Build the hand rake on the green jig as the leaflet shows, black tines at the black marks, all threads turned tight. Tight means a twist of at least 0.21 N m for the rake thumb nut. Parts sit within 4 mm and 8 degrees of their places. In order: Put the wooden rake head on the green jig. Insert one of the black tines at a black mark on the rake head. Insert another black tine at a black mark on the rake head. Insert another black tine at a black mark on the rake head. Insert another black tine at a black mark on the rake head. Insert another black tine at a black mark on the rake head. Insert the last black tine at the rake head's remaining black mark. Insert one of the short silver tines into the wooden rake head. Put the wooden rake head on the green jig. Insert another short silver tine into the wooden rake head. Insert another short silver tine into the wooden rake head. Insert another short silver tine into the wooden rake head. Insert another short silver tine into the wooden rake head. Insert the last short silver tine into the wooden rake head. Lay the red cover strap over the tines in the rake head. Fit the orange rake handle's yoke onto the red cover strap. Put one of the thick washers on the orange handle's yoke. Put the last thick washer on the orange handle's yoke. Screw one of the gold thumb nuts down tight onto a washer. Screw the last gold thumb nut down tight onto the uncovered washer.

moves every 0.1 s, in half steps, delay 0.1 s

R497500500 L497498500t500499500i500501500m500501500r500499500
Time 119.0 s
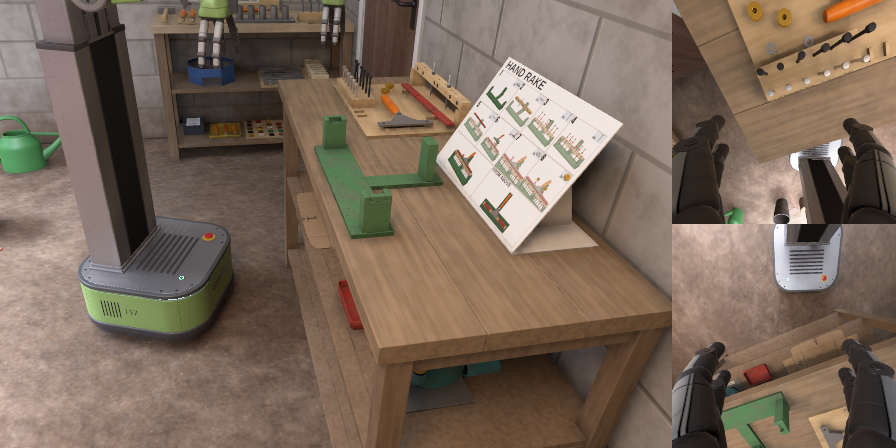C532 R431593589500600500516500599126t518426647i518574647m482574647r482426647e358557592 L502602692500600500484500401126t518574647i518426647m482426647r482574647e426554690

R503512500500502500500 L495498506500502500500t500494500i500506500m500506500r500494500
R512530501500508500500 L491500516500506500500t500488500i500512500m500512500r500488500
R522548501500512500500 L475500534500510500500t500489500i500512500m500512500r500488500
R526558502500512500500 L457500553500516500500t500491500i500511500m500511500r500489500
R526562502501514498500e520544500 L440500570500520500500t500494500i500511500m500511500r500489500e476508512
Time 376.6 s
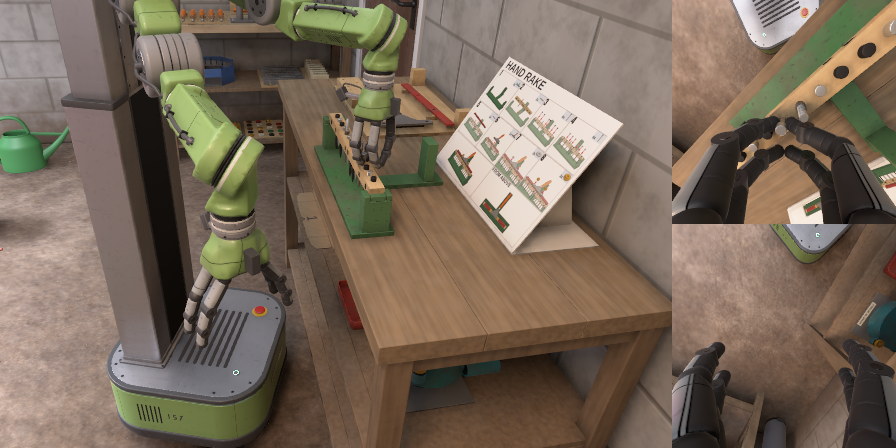C532 R470637402500600500576500565126t518426647i518574647m482574647r482426647e435565470 L524619501500600494554505584005t518508646i518487647m482493646r482509646e468554559

Lt500511501i500491500m500490500r500508500
Lt500512501i500491500
Lt500511502r500504501
Li500501500
Lt500507502i500504500
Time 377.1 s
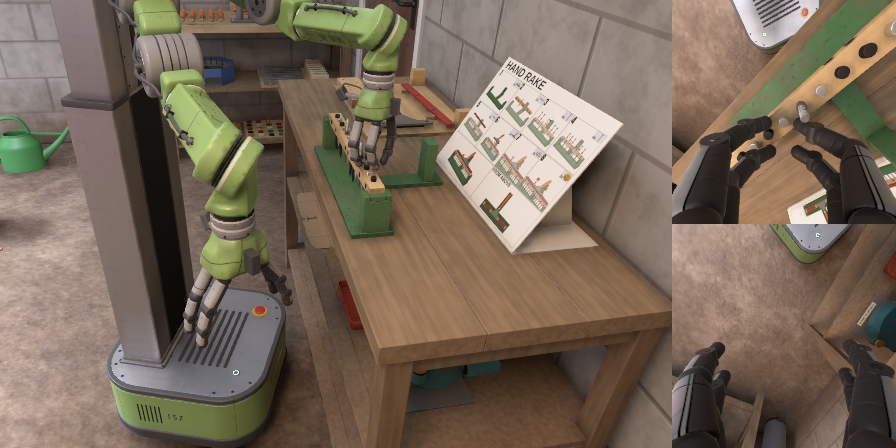C532 R470637402500600500576500565126t518426647i518574647m482574647r482426647e435565470 L524619501500600494554505584024t518518646i518478647m482483646r482517646e468554559

hold
Lt500505502
Lt500504502
L498500503
L498480503t500503502
L498458503
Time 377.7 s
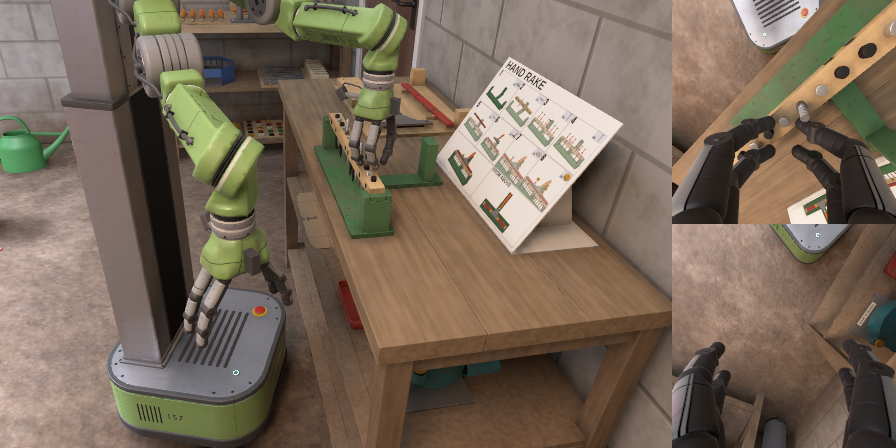C532 R470637402500600500576500565126t518426647i518574647m482574647r482426647e435565470 L524618501500600494554505584022t518521647i518482647m482483646r482517647e468553558

L500444503t500498500
L498446503t500496499
L498458503t500496499
L497472500t500497499
L499486502
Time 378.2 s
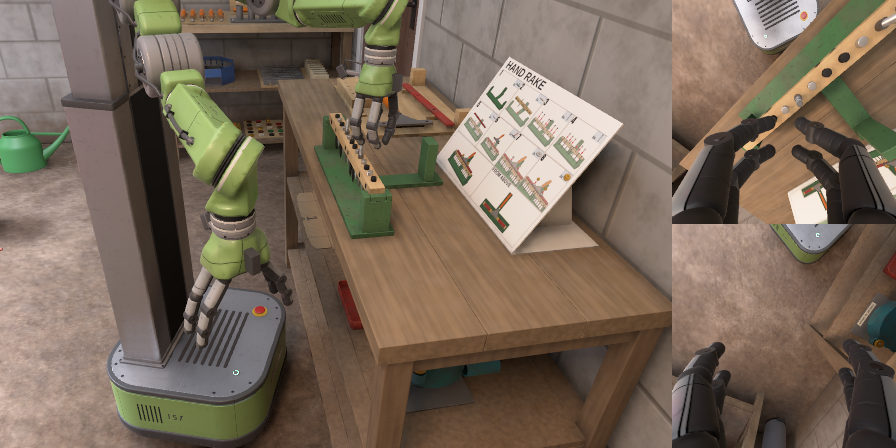C532 R470637402500600500576500565126t518426647i518574647m482574647r482426647e435565470 L524607501500600494554505584021t518519647i518482647m482483646r482517647e468549559

hold
hold
hold
B498503498
B493511491
B486523481
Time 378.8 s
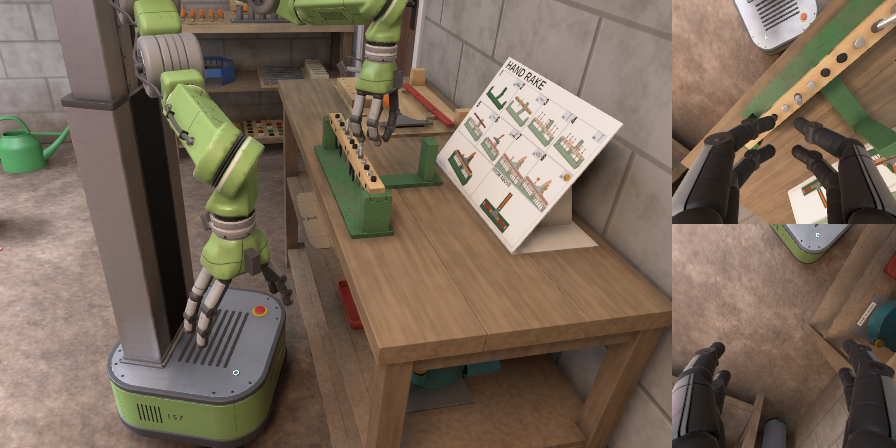C532 R470637402500600500576500564126t518426647i518574647m482574647r482426647e435565470 L524606501500600494554505584019t518518647i518482647m482483646r482517647e468548559

B479535471
B473545464
B469552459
B467555456
B468554456
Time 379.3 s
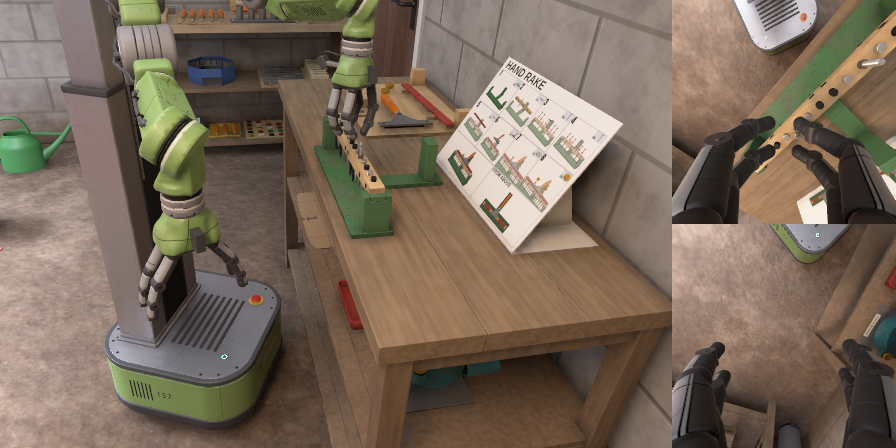C532 R447636417500600500583500556126t518426647i518574647m482574647r482426647e419565489 L510605510499600494562505578019t518518647i518482647m482483646r482517647e461548574

B471550459
B475543465
B480533473
B487521482
B495509492
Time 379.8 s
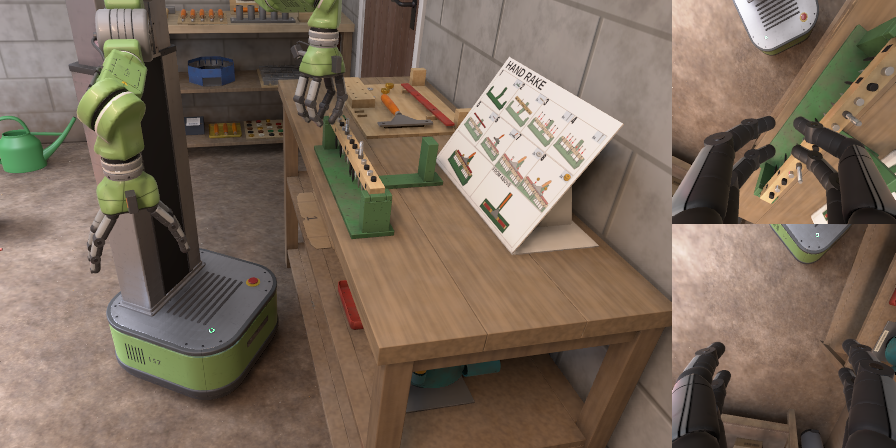C532 R419636440500600500590500544126t518426647i518574647m482574647r482426647e402565514 L495605524498600494572506569019t518518647i518482647m482483646r482517647e455548592

hold
hold
hold
hold
hold
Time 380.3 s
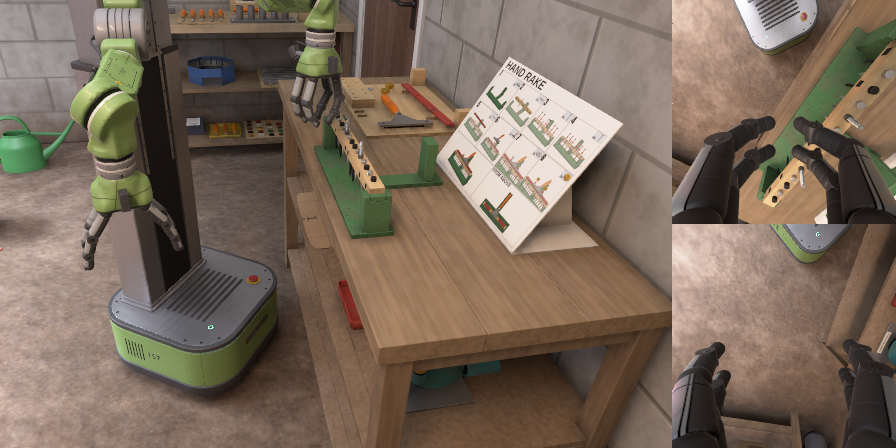C532 R417637441500600501590500543126t518426647i518574647m482574647r482426647e400565516 L494606523498600494573505568019t518518647i518482647m482483646r482517647e455548593

hold
hold
hold
hold
hold
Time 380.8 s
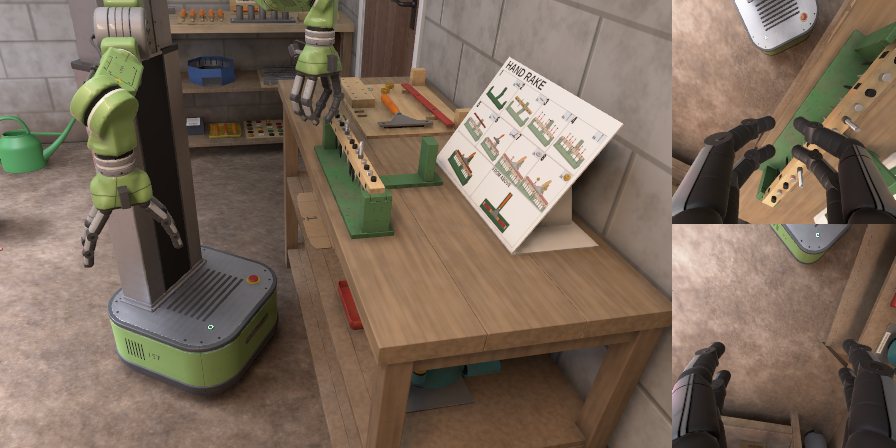C532 R417636442500600500590500543126t518426647i518574647m482574647r482426647e400565516 L494605525498600494573505568019t518518647i518482647m482483646r482517647e455548594

L511498523500502500500t500505500i500495500m500494500r500506500
L523498546500504500500t500511500i500489500m500489500r500511500
L539498573500506500500t500514500i500486500m500486500r500514500
L550500588500508500500
L558500597501510498500
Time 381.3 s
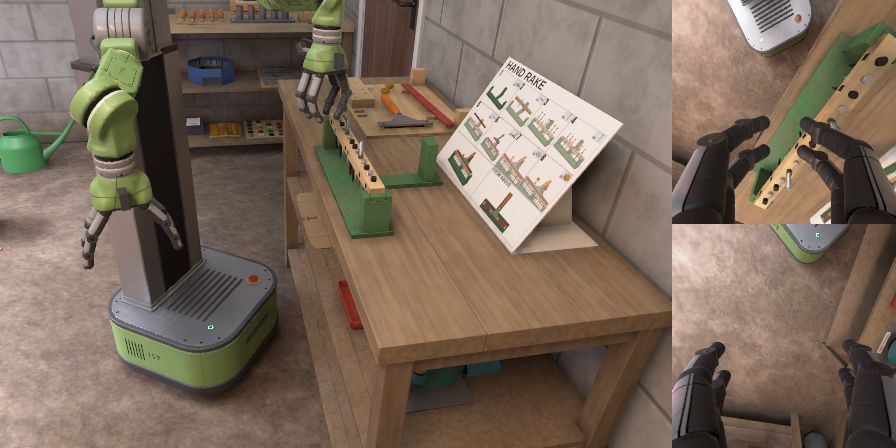C532 R417637442500600500590500543126t518426647i518574647m482574647r482426647e400565517 L499605532498600494575505566038t518527647i518474647m482474646r482526647e455549598

L560500598503510500500
L562498599503510500500
L560500601503510500500
L560498601501512498500
L559500599502512497500
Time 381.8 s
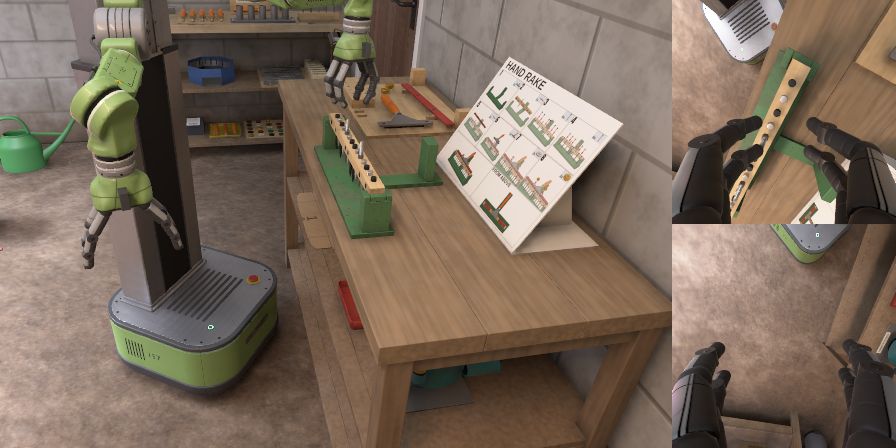C532 R417637442500600500590500543126t518426647i518574647m482574647r482426647e400565516 L515606557497600495581505559049t518532647i518468647m482468646r482532647e457551609

L560500601504510498500
L560502601503510500500
L560502601501510498500
L559506599502510497500
L559508599502510497500
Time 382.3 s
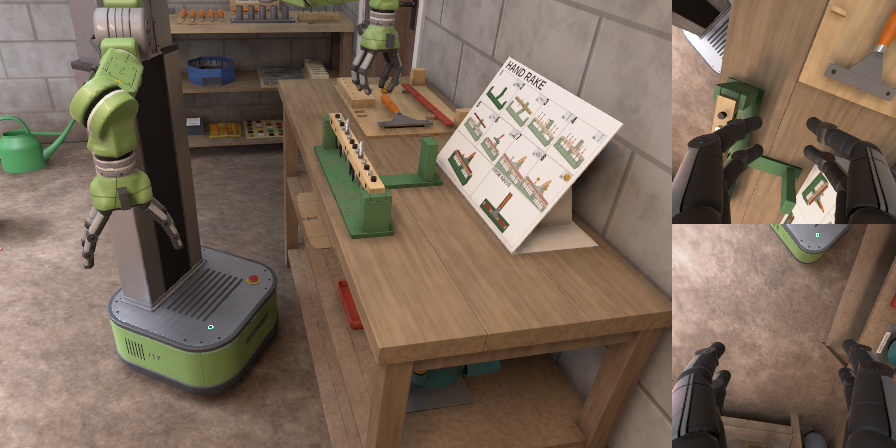C532 R417637442500600500590500543126t518426647i518574647m482574647r482426647e400565516 L531606583498600496586504550049t518532647i518468647m482468646r482532647e462553616

L559512599503510500500
L559514599503510500500
L560514598502510497500
L560514598502510497500
L560514598502510497500
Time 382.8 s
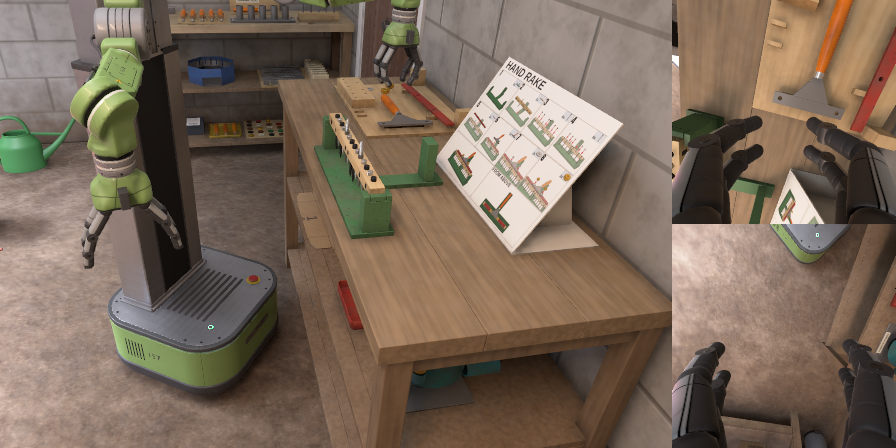C532 R417637442500600500590500543126t518426647i518574647m482574647r482426647e400565516 L546609608498600498591503542049t518532647i518468647m482468646r482532647e472554623

L559514599502510497500
L558514597502510497500
L560514598502510497500
L560514598502510497500
L558514594502508497500
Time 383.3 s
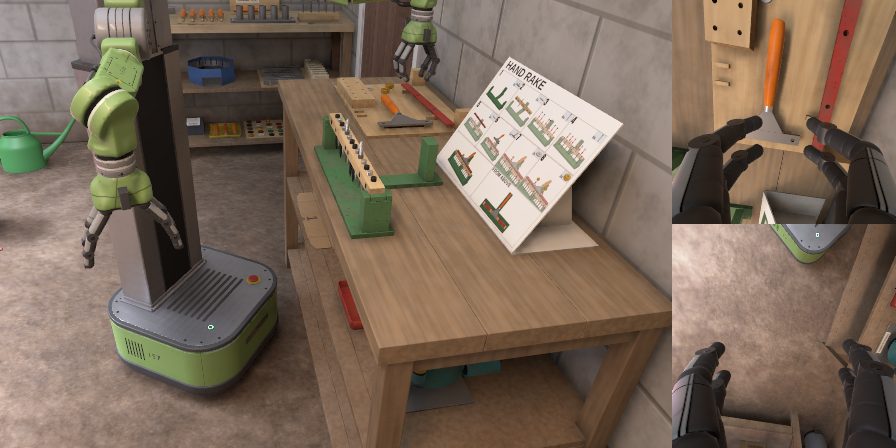C532 R417637442500600500590500543126t518426647i518574647m482574647r482426647e400565516 L562613633499600499594502534049t518532647i518468647m482468646r482532647e486552632

L554512589502508497500
L543508571502508497500
L531504552
L519504531501504498500
L513500519
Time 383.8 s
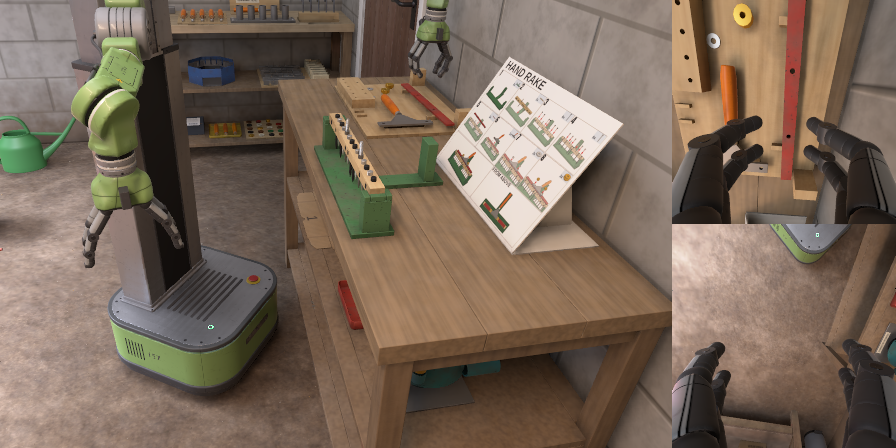C532 R417636442500600500590500543126t518426647i518574647m482574647r482426647e400565516 L575617654499600500596501527049t518532647i518468647m482468646r482532647e499546641

L504500508
L500498503
hold
hold
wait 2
L497498498
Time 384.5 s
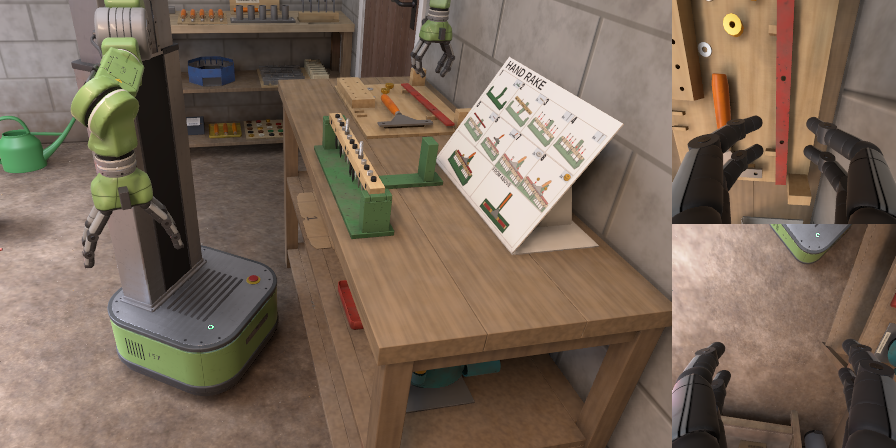C532 R417637442500600500590500543126t518426647i518574647m482574647r482426647e400565516 L577617657500600500597500526049t518532647i518468647m482468646r482532647e502544643

hold
L497498498
hold
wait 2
R497504500 L497502500e500508500
R497516500e501518498 L497516500e500524500
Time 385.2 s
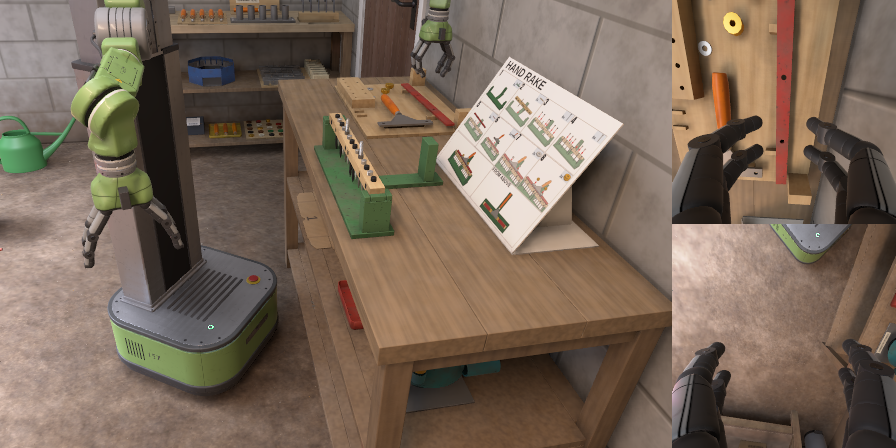C532 R417637442500600500590500543126t518426647i518574647m482574647r482426647e400565516 L577617656500600500597500526049t518532647i518468647m482468646r482532647e501544642

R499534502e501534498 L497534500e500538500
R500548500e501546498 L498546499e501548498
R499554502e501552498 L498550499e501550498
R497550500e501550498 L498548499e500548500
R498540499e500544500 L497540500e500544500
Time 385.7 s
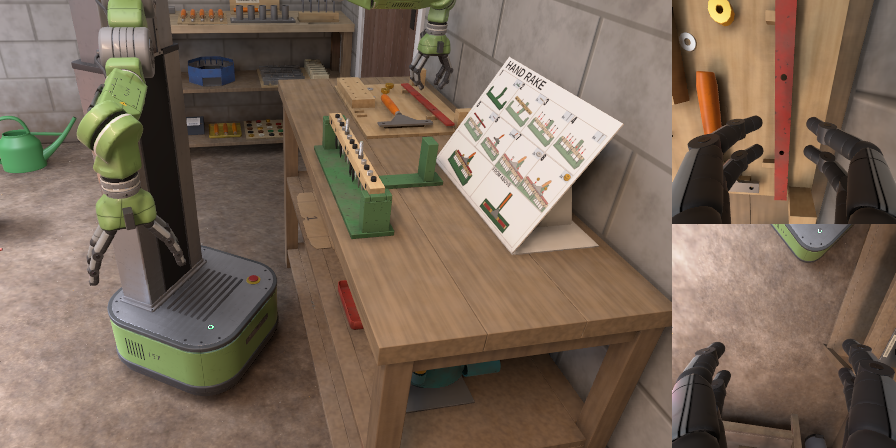C532 R417647442500600500590500543126t518426647i518574647m482574647r482426647e400574516 L577628656500600500597500526049t518532647i518468647m482468646r482532647e501554642

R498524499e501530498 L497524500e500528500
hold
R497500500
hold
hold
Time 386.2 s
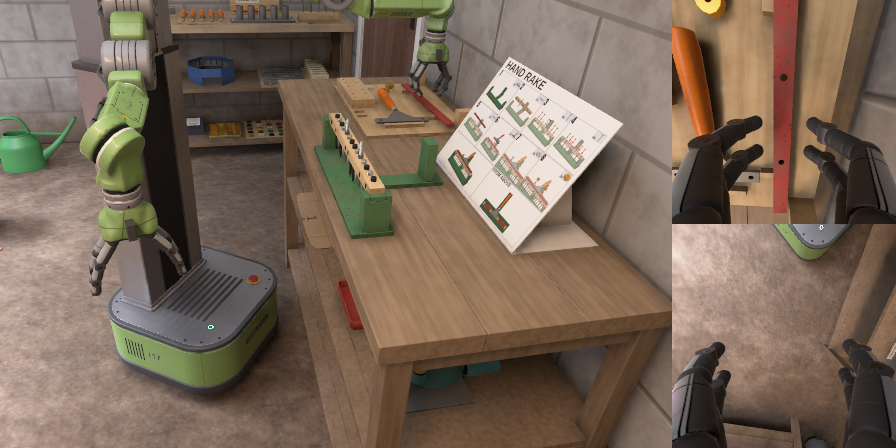C532 R417652442500600500590500543126t518426647i518574647m482574647r482426647e400580516 L576632656500600500597500526049t518532647i518468647m482468646r482532647e501560642

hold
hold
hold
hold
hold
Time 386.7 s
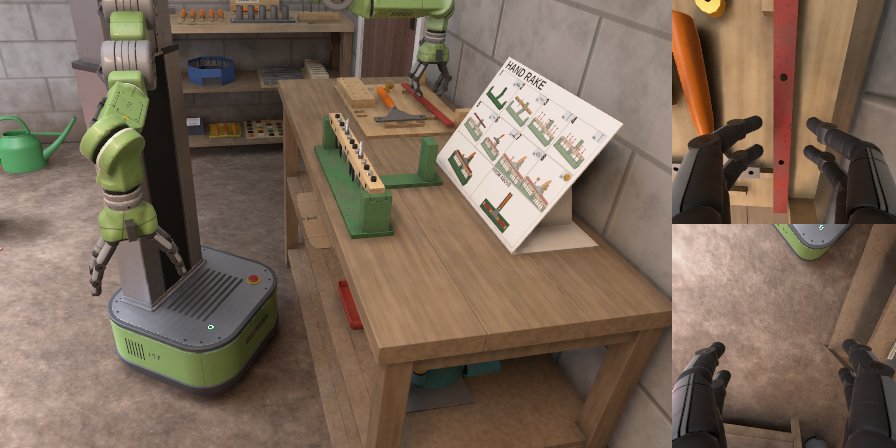C532 R417652442500600500590500543126t518426647i518574647m482574647r482426647e400580516 L577632656500600500597500526049t518532647i518468647m482468646r482532647e501560642

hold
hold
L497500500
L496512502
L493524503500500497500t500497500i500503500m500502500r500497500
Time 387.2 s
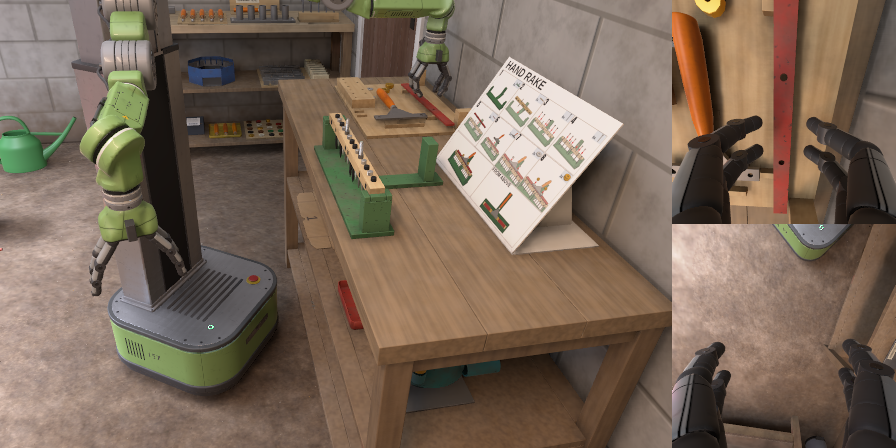C532 R417652442500600500590500543126t518426647i518574647m482574647r482426647e400580516 L577633656500600500597500526049t518532647i518468647m482468646r482532647e501560642

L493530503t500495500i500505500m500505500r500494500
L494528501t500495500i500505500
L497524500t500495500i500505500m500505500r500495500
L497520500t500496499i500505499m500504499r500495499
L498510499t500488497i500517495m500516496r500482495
